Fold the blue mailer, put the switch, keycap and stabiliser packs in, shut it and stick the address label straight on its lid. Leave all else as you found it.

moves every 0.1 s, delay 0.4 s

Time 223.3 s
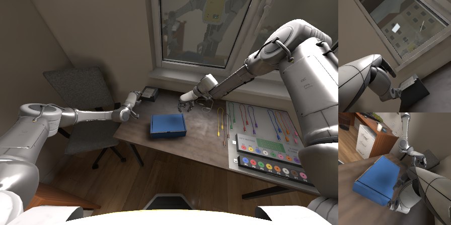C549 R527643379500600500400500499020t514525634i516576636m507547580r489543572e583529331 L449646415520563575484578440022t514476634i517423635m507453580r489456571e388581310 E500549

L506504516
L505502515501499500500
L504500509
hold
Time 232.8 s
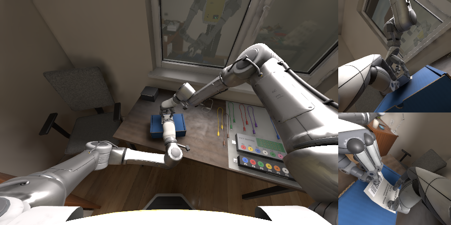C549 R497653376499600500400499501019t514525634i517575635m507547580r489543572e569544335 L500648358483564575507577436000t518456633i518445635m507452568r489454560e424623297 E500549

Rt500507499i500494499m500500496r500500497 L499497503t500501500i500499500
Rt500507499r500500497 L499497503t500501500
Rt500507499m500500496r500500497 L499497502t499505500i499494500m500500501r500500501
Rt500504499i500499500m500500497r500500497 L500497502t498511500i498489500m500501505r500502505
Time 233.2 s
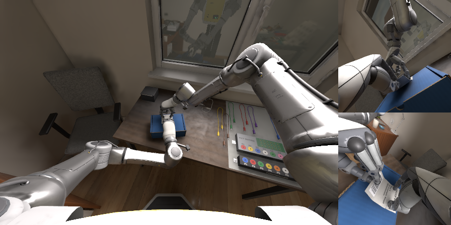C549 R497653376500600500400500501019t515526634i517576635m507547580r489543572e569544335 L500648358484564575507576436000t517457634i518444635m507452568r489454560e424623297 E500549

Rt500503500i500501501m500500497r500500497 L499497502t497517500i498486500m500501504r500501506
Rt500502500i500502501m500501498r500501498 Lt497518500i499488501m500501508r500501506
Rt500501500i500503501m500501500 L499498501t498515500r500501506
Rm500500502r500501501 Lt498510500m500500505
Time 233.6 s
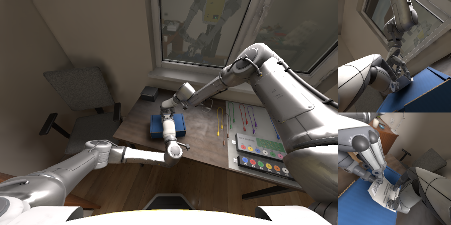C549 R498653376500600500400500501015t515527633i517571634m507547576r489543569e569544335 L500647359483564575507576436000t517458633i518443635m507452568r489454560e423623298 E500549

Rt500500501i500503501m500500503r500500502 L498499499i500499500r500501503
Rt500499501i500504501m500500503r500500503 L498499496t500502500m500500502
L499500494t500500501
Rm500500502r500499502 L499500492t500499501
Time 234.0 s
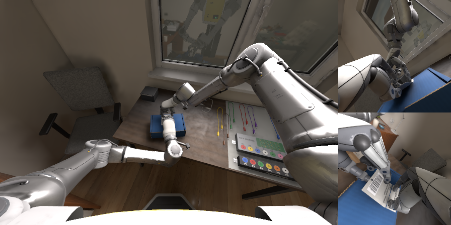C549 R497653376500600500400500501015t515527633i517571634m507547573r489544565e569544335 L500646360484564575507576436021t514477633i516427636m507453577r489456568e423622298 E500549

Ri499504501m500500502 L500500489t500499501e499507491
Rr500500501 L500500488t500499500e499510487
Rr500500501 L500499486e499511486
Rm500500501 L501498484t500501499e500510487
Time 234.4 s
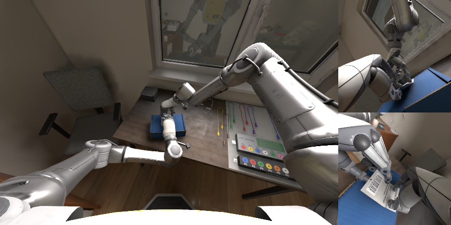C549 R498653376500600500400500502015t515528634i517571634m507547576r489544568e569543335 L500646359483564575508577436024t514480634i516426636m507453579r489457571e423623297 E500549

L501499484t500499500e500510486
L501501487t501497500e500509486
L501501490e500507489
hold
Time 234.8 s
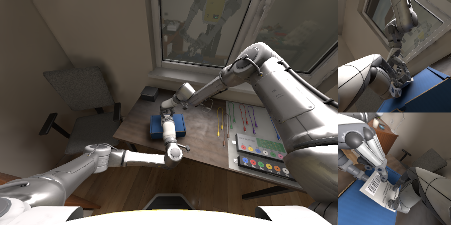C549 R497653375500600500400500501015t515528634i517571634m507547578r489544569e569543335 L500646356483564575507577436021t514476634i516426636m507453580r489457571e424626293 E500549

L500500499t500499500
Rr500500501 Lt500499500
hold
hold
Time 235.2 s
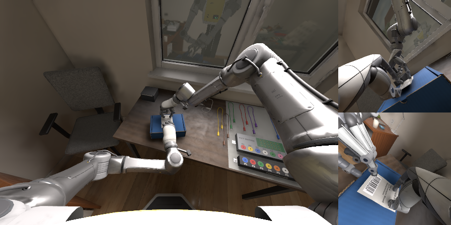C549 R497653376500600500400500501015t515528634i517572635m507547579r489543570e569544336 L500646350484564575507576436019t514474634i516426636m507453580r489457571e424630288 E500549

hold
L500500501
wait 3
L500504481497504498500t501496500i500504500
L500509464494508496500t501495500i500505500
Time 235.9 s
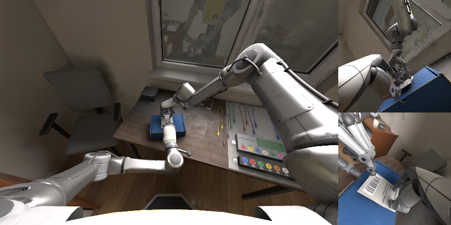C549 R497653376500600500400500501015t515528634i517572635m507547579r489543571e569544336 L500647350483564575507577436018t515473634i516426636m507453580r489457571e424630288 E500549

L499514462492508496500t501495500i500506500e482506483
L498517473490506496500t501496500i500505500e486503488
L499522489486503497500t500498499i500503499e491502492
R502507498 L499526504484501498500t501492498i501509497m500500498r500500498e496501496
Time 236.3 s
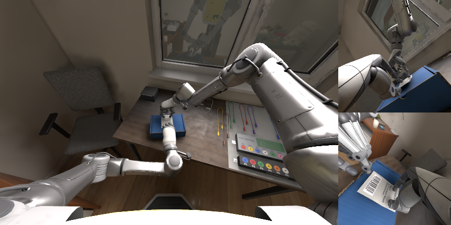C549 R497653376500600500400500501015t515528634i517572635m507547579r489543571e569544335 L501648345488567573506574434015t515471634i517427636m507453580r489457571e422631286 E500549

R502507490 L499526514489500499500t500499500i500501500m500500501r500500501e499499501
R502507481 L499522517495500500500t500498500i500503500m499500500r499500500
R503507474 L499512512t500494498i501506498m500500498r500500498
R503507472 Lt500501501i500497501m500500501r500500501
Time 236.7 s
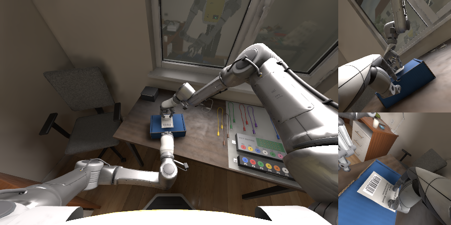C549 R498653376500600500400500501015t515528634i517572635m507547579r489543571e569544336 L501656336496578562505562422007t516466634i517434635m507453580r489457571e417633281 E500549

R503507472 Lr501500501
R503507473 Lt499505502i499494502
R503507474
R503506474 L500500500i499497500
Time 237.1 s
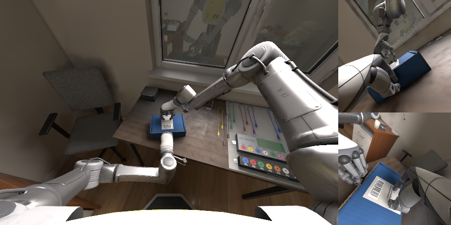C549 R498653369500600501400500501017t515527634i516574635m507547579r489543571e573543334 L500664341496583556505556417000t517461633i518440633m507453578r489457570e417632280 E500549

R503506474 Li499496501
R503506475
R502506483 Li499495501
R502505491
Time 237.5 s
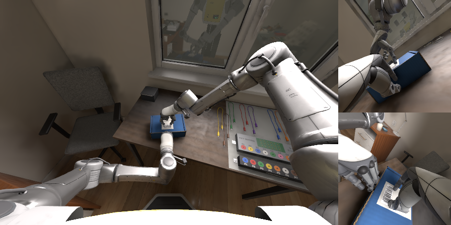C549 R498654360499600501400499501017t515527634i516575635m507547579r489543571e579543334 L500664341497583556505556417005t516465635i517436635m507453581r490457571e417632280 E500549

Li499495501
Li499494501
R502503498t500499500 L500498498t500501500i499493501
R501491498t499493501i500506501m500500501 L501492490t499504500i498488501
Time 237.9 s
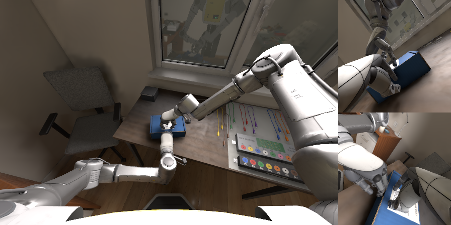C549 R499654353499600501400499501017t515527634i516575635m507547579r489543571e583544333 L500664341497583556505556417005t516466635i517435635m507453581r490457571e416632281 E500549

R503477498t497483501i500516501 L499485481t499508499i498484500
R513469499t496478500i500522500r500500501 L490479478499503500500t498510500i499488500e484496497
R525471499i500517499 L477476482498505500500t498511500i500493500e469488500
R537476501 L466475489498507500500t498511500i501495500e455480501
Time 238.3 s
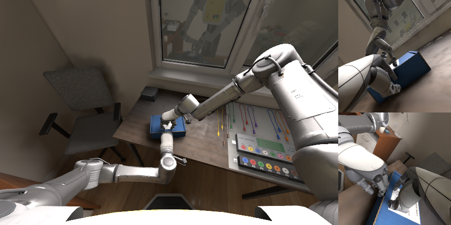C549 R499654352499600500400499501018t515527634i516575635m507547579r489543571e584544332 L500664340496583556505556417007t516466635i517433635m507453581r490457571e417632280 E500549

R547480503 L459474493498508501500t498511500i501493500e447474499
R551481504 L457473494497508501500t498511500i500491500e443467498
R553480503 L456473494497508500500t498511500i500490500e442461496
R552480502 L456473494498509500500t498511500i500490500e442455493
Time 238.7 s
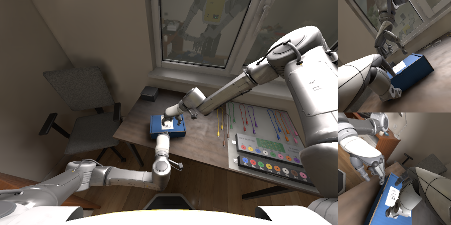C549 R504644352499600501400499501049t511506635i516596636m507547580r489543571e588533330 L496656333499584555502555416024t514476634i515418636m507453581r490457571e410631278 E500549

R552481502 L456473493497509500500t499507499e443448490
R552481503 L456472493497508500500e446442486
R550482503e526489479 L460474494497508500500e452440482
R532489501e518497486 L475484496e471460487
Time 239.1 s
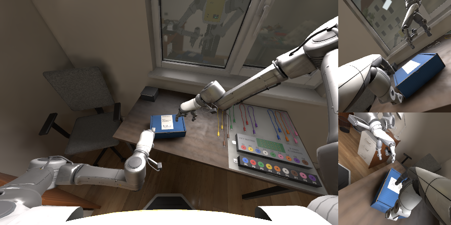C549 R528634354499600501400499501053t511503634i516599635m507547580r489543572e602523323 L477644329506586551490551415046t512492635i516406636m507453581r490457571e387618277 E500549

R514496500 L491494498
R502500500
hold
hold
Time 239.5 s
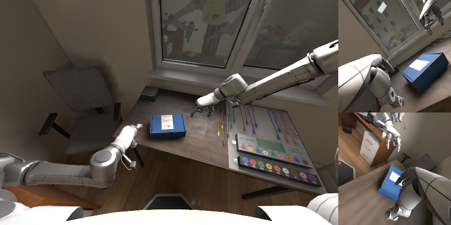C549 R548627355499600501400499501053t511503634i516599635m507547580r489543572e614516313 L460633327511588546480547414053t511497634i516402636m507453581r490457571e364594271 E500549

hold
R500498498
R501498499 L500499498
hold
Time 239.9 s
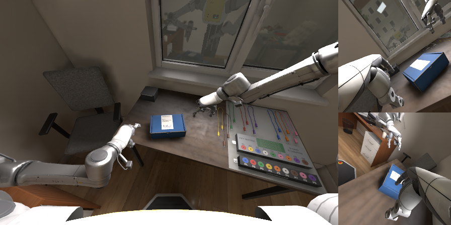C549 R549627355499600500400499501053t511503634i516599635m507547580r489543572e616516311 L459633327511588546480547414053t511497634i516402636m507453581r490457571e361590269 E500549

hold
hold
hold
hold
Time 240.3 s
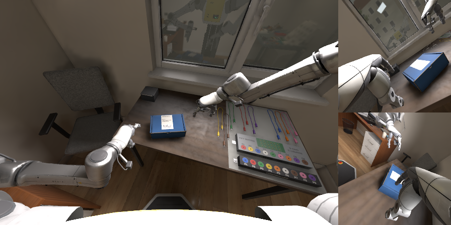C549 R549626355500600500400500501053t511503634i516599635m507547580r489543572e615516312 L459633327511588546480547414053t511497634i516402636m507453581r490457571e361591269 E500549

hold
hold
hold
hold
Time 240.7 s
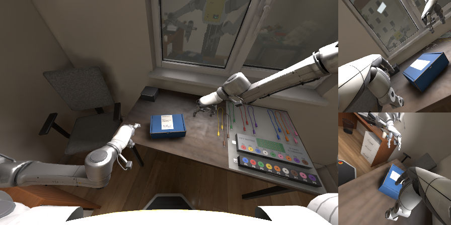C549 R549626355500600500400500501053t511503634i516599635m507547580r489543572e615516312 L459633327511588546480547414053t511497634i516402636m507453581r490457571e361591269 E500549

hold
hold
hold
hold
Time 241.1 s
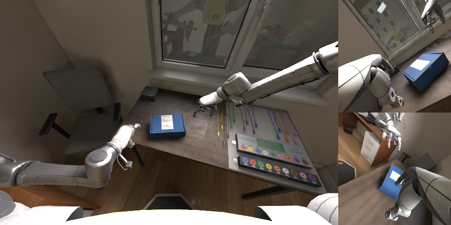C549 R549626355500600500400500501053t511503634i516599635m507547580r489543572e615516312 L459633327511588546480547414053t511497634i516402636m507453581r490457571e361591269 E500549

done
